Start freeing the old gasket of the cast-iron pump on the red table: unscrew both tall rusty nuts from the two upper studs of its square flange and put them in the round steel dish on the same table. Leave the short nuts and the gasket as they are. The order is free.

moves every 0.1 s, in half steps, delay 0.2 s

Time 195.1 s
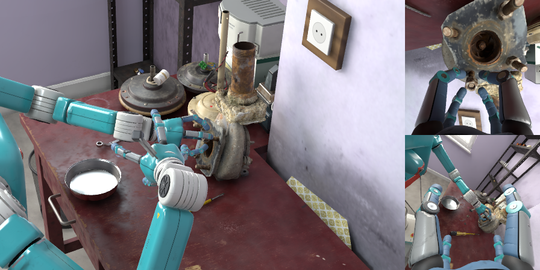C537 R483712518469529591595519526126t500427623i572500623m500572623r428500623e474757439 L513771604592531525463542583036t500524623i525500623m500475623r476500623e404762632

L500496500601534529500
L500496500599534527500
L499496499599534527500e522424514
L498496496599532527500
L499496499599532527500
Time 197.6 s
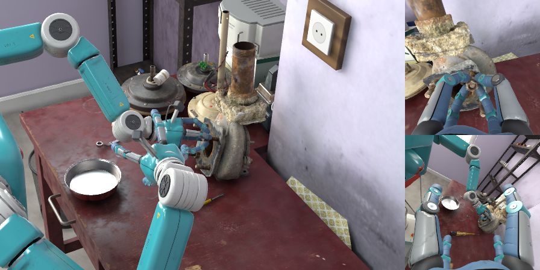C537 R483712517469529591595519526126t500427623i572500623m500572623r428500623e474757439 L513772604591532524540418459017t500515623i514500623m500484624r485500623e418714631

L497494503401468473500
L497494503401466473500
L497496503401466473500
L497496503401466473500
L497496503399466471500
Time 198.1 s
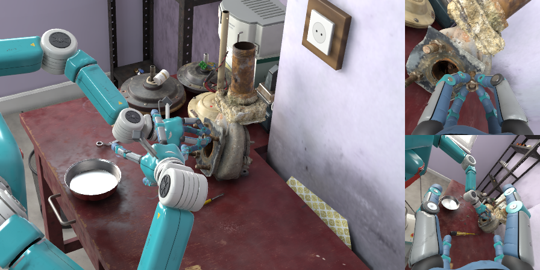C537 R483712517469529591595519526126t500427623i572500623m500572623r428500623e474757439 L513772604592532524514418555017t500514623i514500623m500484624r485500623e413732638

L497496503399466471500e480570498
L497496503401466473500
L497496503401466473500
L497496503401464473500
L499496501401464473500
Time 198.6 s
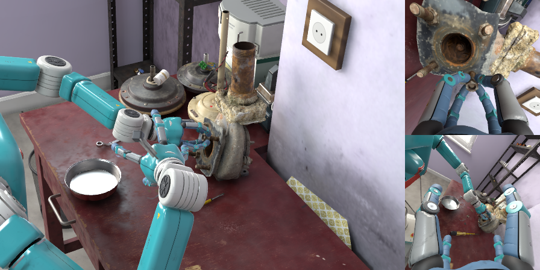C537 R483712517469529591595519526126t500427623i572500623m500572623r428500623e474757439 L513771604592532524475500597017t500514623i514500623m500484624r485500623e407752637

L499496501399464471500
L499498501399466471500e481560456
L499498501401466473500
L499496501401466473500
L500498500399466471500
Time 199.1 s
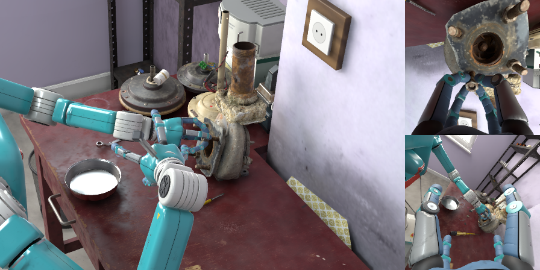C537 R483712517469529591595519526126t500427623i572500623m500572623r428500623e474757439 L513771604592532524460576551017t500514623i515500623m500484623r486500623e402770625

L499498499399464471500t500491496i487499493m500514493r512499494e486540431
L499496499401464473500t500497499i495500498m500505498r504500498
L499496499414470476500t500501500i501500500m500499500r499500500
L499496499486496495500t500502500i501500500m500498500r498500500
L501494499562522515500t500503499i502500499m500497500r496500500
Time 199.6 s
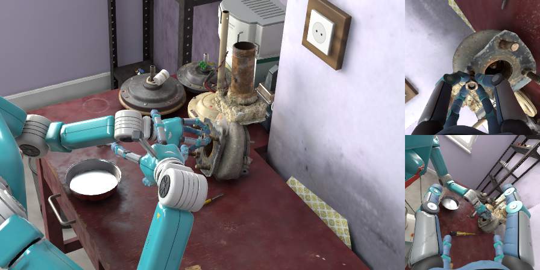C537 R483712517469529591595519526126t500427623i572500623m500572623r428500623e474757439 L512771604591532525481588456020t500516624i518500624m500483624r485500623e398780607

L501494499593532525500t500504499i503500499m500496500r495500500
L498496496599534527500t500508499i507500499m500493499r492500500e515460573
L498496496599536527500t500506500i507500499r493500500
L499496499602536527500i505500500m500496500
L500496497599534527500i501500500
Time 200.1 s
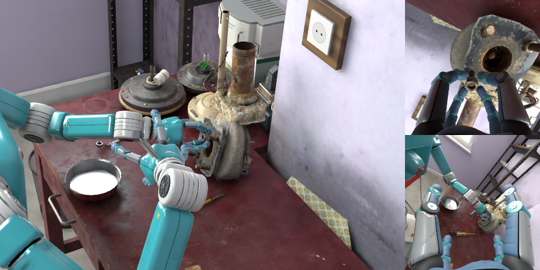C537 R483712517469529591595519526126t500427623i572500623m500572623r428500623e474757439 L513771604592531525461584538034t500524623i524500623m500477623r478500623e401771623

L500496497599534527500
L499496499599534527500e521432546
L497496500602534527500
L500496500602534527500
L500496497599534527500
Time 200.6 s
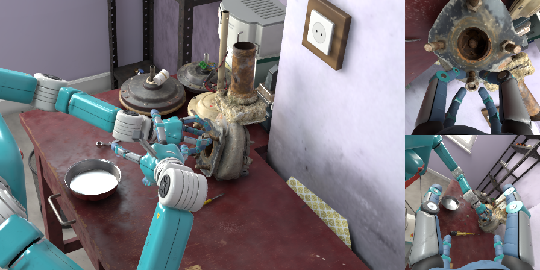C537 R483712518469529591595519526126t500427623i572500623m500572623r428500623e474757439 L512771604592531525473503596036t500525623i525500623m500475623r476500623e406755636

L499496499599532527500
L499496499599532527500
L499496499599534527500e521422500
L497496497601534529500
L499496499601532529500
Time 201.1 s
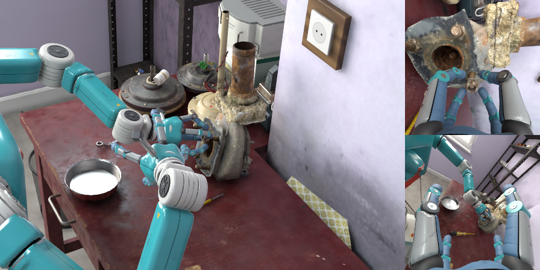C537 R483712518469529591595519526126t500427623i572500623m500572623r428500623e474757439 L512771604592531524516415549036t500525623i525500623m500475623r476500623e412735639

L500498497599532527500
L500498497599534527500
L497498497599534527500
L497496497599532527500e516434458
L498496496599532527500t500496500i497500500m500504500r504500500
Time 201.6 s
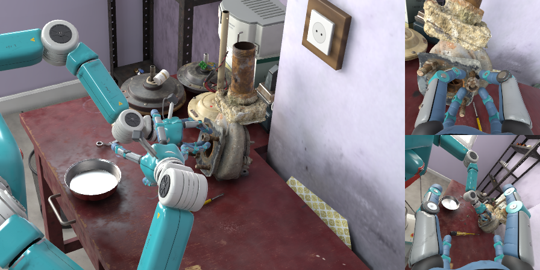C537 R483712518469529591595519526126t500427623i572500623m500572623r428500623e474757439 L512772604592531524539421453036t500525623i525500623m500475623r476500623e417716632

L500496497599534527500i496500500m500505500
L499498499595530526500t500495500m500505500r504500500
L497496500556518515500t500495500i496500500m500506499r504500500
L499498499519506506500t500496500i496500500m500506499r504500500
Lt500495500i496500500m500505500r504500500
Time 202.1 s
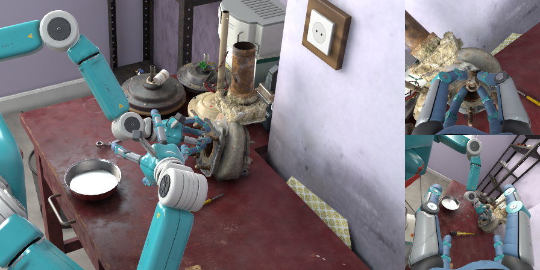C537 R483712517469529591595519526126t500427623i572500623m500572623r428500623e474757439 L512772604592531524531483406024t500518623i520500623m500481623r480500623e420703620

Lt500495500i496500500m500504500r505500500
L499496499t500497500i496500500m500502500r505500500
Lt500498499i497500499m500504498r503500498
L499496499477492493500t500494497i491500496m500511495r509500495
L499496499435480482500t500490494i485500492m500516491r515500491
